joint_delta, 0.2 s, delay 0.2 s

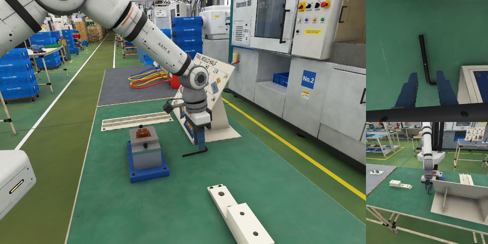R joints -32 52 79 -2 44 -166, 622 342 36, 7 2 -100, -32 95 0, 28. Torso joints 512. Base. Camera 598 -315 405, -4 91 -40, 100 2 -4

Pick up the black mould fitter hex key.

R500506502500492500492
